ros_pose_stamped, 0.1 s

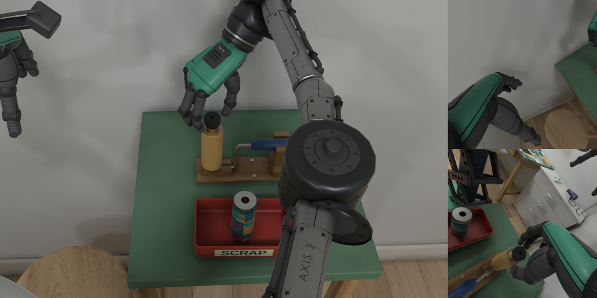R 595 -262 158, 1 1 -100, -46 89 1, 43, tips 15 18 124, 23 76 126, 6 76 125, -10 40 66, -22 39 60. L 522 7 295, 0 0 -100, -100 0 0, 96, tips 15 12 123, 21 -106 124, 4 -106 125, -13 -107 122, -28 -104 102. Base. Camera 47 -195 708, 65 -11 -75, -13 -99 3
right_pose: {position: {x: 0.5954, y: -0.2623, z: 0.1581}, orientation: {x: -0.238, y: 0.971, z: 0.004, w: 0.004}}
right_gripper: {position: 0.0426}
right_thumb: {thumb_x: 0.0151, thumb_y: 0.0181, thumb_z: 0.1241}
right_index: {index_x: 0.0233, index_y: 0.0757, index_z: 0.1255}
right_middle: {middle_x: 0.0061, middle_y: 0.0759, middle_z: 0.1253}
right_ring: {ring_x: -0.0102, ring_y: 0.0401, ring_z: 0.0660}
right_little: {little_x: -0.0216, little_y: 0.0387, little_z: 0.0600}
left_pose: {position: {x: 0.5217, y: 0.0066, z: 0.2948}, orientation: {x: 0.708, y: -0.707, z: -0.001, w: 0.000}}
left_gripper: {position: 0.0960}
left_thumb: {thumb_x: 0.0151, thumb_y: 0.0120, thumb_z: 0.1231}
left_index: {index_x: 0.0211, index_y: -0.1057, index_z: 0.1242}
left_middle: {middle_x: 0.0040, middle_y: -0.1062, middle_z: 0.1253}
left_ring: {ring_x: -0.0125, ring_y: -0.1069, ring_z: 0.1216}
left_little: {little_x: -0.0281, little_y: -0.1044, little_z: 0.1022}
base: {forward: 0.0000, left: 0.0000, turn_left: 0.000}

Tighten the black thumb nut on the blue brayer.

right_pose: {position: {x: 0.5947, y: -0.2617, z: 0.1577}, orientation: {x: -0.238, y: 0.971, z: 0.003, w: 0.003}}
right_gripper: {position: 0.0403}
right_thumb: {thumb_x: 0.0152, thumb_y: 0.0207, thumb_z: 0.1241}
right_index: {index_x: 0.0233, index_y: 0.0727, index_z: 0.1255}
right_middle: {middle_x: 0.0060, middle_y: 0.0729, middle_z: 0.1253}
right_ring: {ring_x: -0.0103, ring_y: 0.0401, ring_z: 0.0659}
right_little: {little_x: -0.0213, little_y: 0.0387, little_z: 0.0601}
left_pose: {position: {x: 0.5217, y: 0.0069, z: 0.2948}, orientation: {x: 0.708, y: -0.707, z: -0.001, w: 0.001}}
base: {forward: 0.0001, left: 0.0001, turn_left: 0.000}
